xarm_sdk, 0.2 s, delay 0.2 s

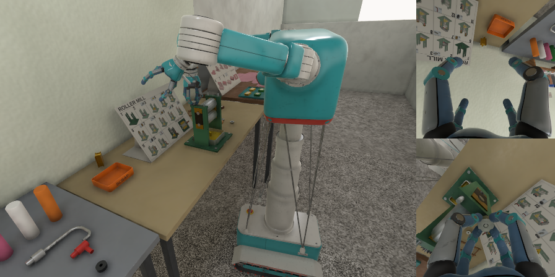R 458 30 246, 0 0 -100, 98 -18 0, 21, tips 0 -17 122, 17 0 122, 0 17 122, -17 0 122. L 523 241 381, 76 13 -63, -56 62 -55, 103, tips 0 59 123, 59 0 123, 0 -58 124, -59 0 123. Base. Camera 98 994 619, 26 -83 -49, -96 -26 -6
right.set_servo_cartesian([457.6, 29.8, 246.3, 179.8, 0.0, 79.7])
right.set_gripper_position(139)
right.move_thumb(0.0, -16.8, 122.2)
right.move_index(17.4, 0.0, 122.0)
right.move_middle(0.0, 17.2, 121.8)
right.move_ring(-16.6, 0.0, 122.2)
left.set_servo_cartesian([522.6, 240.7, 381.1, -139.2, 33.1, -112.6])
left.set_gripper_position(697)
left.move_thumb(0.0, 58.7, 123.3)
left.move_index(58.7, 0.0, 123.4)
left.move_middle(0.0, -58.1, 123.6)
left.move_ring(-58.7, 0.0, 123.4)
base.move(0.0, 0.0, 0.0)

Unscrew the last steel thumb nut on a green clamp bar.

right.set_servo_cartesian([458.3, 30.4, 247.5, 179.6, 0.4, 129.5])
right.set_gripper_position(40)
right.move_thumb(0.0, -4.8, 116.3)
right.move_index(0.5, -1.0, 113.0)
right.move_middle(0.0, 0.8, 113.0)
right.move_ring(-0.4, -1.0, 113.9)
left.set_servo_cartesian([522.8, 240.6, 381.0, -139.2, 33.1, -112.6])
left.set_gripper_position(698)
left.move_thumb(0.0, 58.9, 123.3)
left.move_index(59.1, 0.0, 123.6)
left.move_middle(0.0, -58.4, 123.5)
left.move_ring(-59.1, 0.0, 123.6)
